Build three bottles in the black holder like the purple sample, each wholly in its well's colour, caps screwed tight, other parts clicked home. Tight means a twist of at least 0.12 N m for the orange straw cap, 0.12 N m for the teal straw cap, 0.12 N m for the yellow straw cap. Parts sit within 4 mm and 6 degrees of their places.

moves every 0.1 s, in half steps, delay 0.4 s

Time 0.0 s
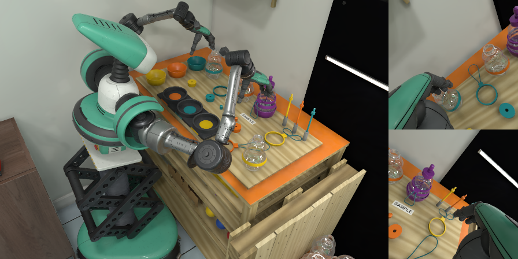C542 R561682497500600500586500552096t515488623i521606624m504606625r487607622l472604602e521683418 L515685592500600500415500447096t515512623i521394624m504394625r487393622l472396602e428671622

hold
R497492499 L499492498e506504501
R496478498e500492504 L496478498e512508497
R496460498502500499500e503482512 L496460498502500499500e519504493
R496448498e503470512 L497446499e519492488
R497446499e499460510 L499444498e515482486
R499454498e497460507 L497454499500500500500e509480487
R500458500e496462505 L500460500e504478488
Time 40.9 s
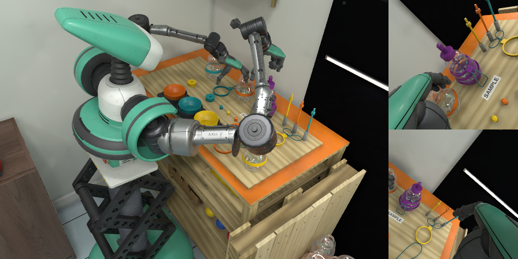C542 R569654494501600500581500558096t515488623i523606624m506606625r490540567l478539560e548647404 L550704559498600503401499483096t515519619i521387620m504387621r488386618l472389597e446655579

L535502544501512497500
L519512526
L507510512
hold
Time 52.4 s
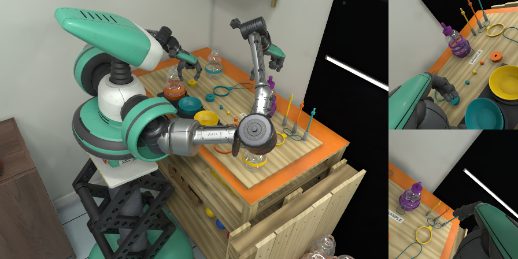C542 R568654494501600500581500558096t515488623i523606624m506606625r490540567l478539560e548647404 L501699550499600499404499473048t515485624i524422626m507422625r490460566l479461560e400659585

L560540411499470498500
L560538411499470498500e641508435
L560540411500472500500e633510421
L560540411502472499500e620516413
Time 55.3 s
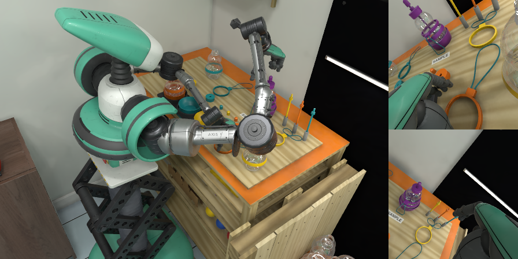C542 R569654494500600500581500558096t515488623i523606624m506606625r490540567l478539560e548647404 L541737494501600501444502417096t515512623i521394624m504394625r487398623l472400605e481679544

L500526500e492530495
L500520500e492526495
L500514500e493520497
hold
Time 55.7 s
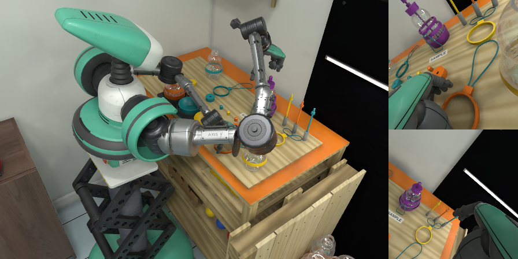C542 R569654494500600500581500558096t515488623i523606624m506606625r490540567l478539560e548647404 L541740494501600501444502417096t515512623i521394624m504394625r487393621l472397603e480683543

hold
Lm501500500
hold
Lt500497501i500502501m501503500r500503500l500502501
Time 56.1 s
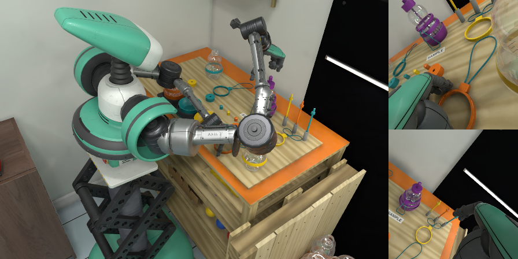C542 R568654493501600500581500558096t515488623i523606624m506606625r490540567l478539560e548647404 L541744494501600502444502417096t515512623i521394624m504394625r487393621l472396602e479689542

Lt500492501i500508501m500509500r500509500l500506503
Lt500489501i500511501m500513500r500512500l500508504
Lt500488501i500512500m500514501r500512500
Lt500491502i500502500m500503501r500504500l501504502
Lt501476502i500509501m500507501r500503500l501504502
Lt502463499i500516501m500511500r500502500
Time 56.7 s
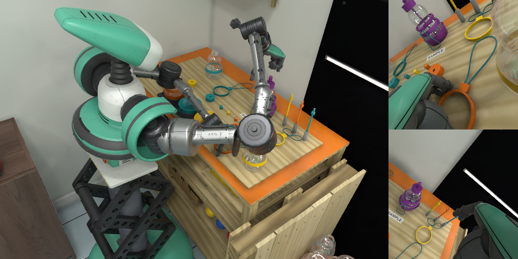C542 R568654494501600500581500558096t515488623i523606624m506606625r490540567l478539560e548647404 L541744494501600502444502417096t515512623i521396625m504394625r487396621l472397603e479689542

Lt502459496i499519500m500512500l500503501
Lt502461496r500506500
Li499519500
Lm501511500r501507500
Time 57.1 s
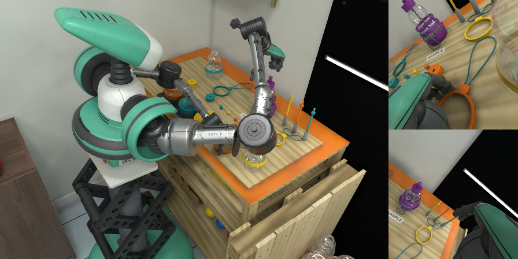C542 R568654493501600500581500558096t515488623i523606624m506606625r490540567l478539560e548647404 L541744494501600501444502417083t515503625i521407626m504403625r487408621l472405607e479689542

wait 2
L499488503
L499466503
L501434502
L500410500500502500500e510458508
L499394498500510500500e512424516
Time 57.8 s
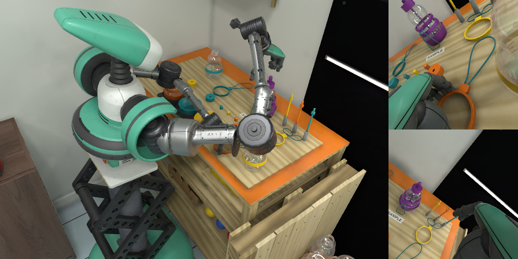C542 R568654493501600500581500558096t515488623i523606624m506606625r490540567l478539560e548647404 L541744493501600501444502417078t515500625i521408626m504405625r487408621l472409608e479689542

L497384499500520500500e509392525
L497380502501536502500e493376538
L494380506501552502500e476396548
L491378513500560500500e461424558
